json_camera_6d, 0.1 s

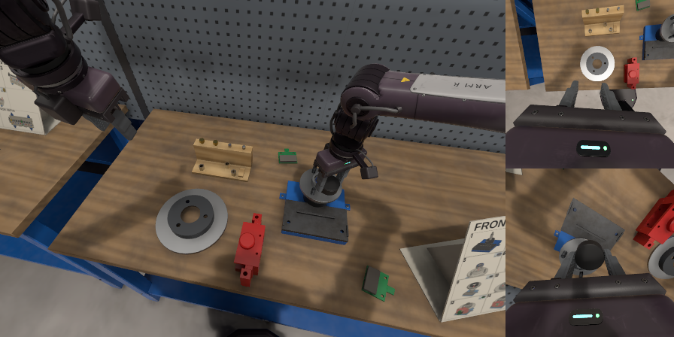R 207 39 638, -1 65 76, -92 29 -25, 53. L -233 -70 400, 0 38 93, 94 32 -13, 43. Base. Head 0 50. Camera 719, 0 -63 -77
{"right": {"position": [0.207, 0.039, 0.638], "rotation": [0.385, 0.707, -0.593, -0.923, 0.289, -0.254], "gripper": 0.053}, "left": {"position": [-0.233, -0.070, 0.400], "rotation": [0.345, -0.869, 0.355, 0.939, 0.320, -0.129], "gripper": 0.043}, "base": [0.000, 0.000, 0.000], "head": [-0.001, 0.879]}

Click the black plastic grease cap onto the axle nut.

{"right": {"position": [0.213, 0.005, 0.672], "rotation": [0.335, 0.724, -0.602, -0.942, 0.258, -0.215], "gripper": 0.043}, "left": {"position": [-0.233, -0.070, 0.399], "rotation": [0.344, -0.869, 0.355, 0.939, 0.319, -0.129], "gripper": 0.043}, "base": [0.000, 0.000, 0.000], "head": [0.000, 0.879]}
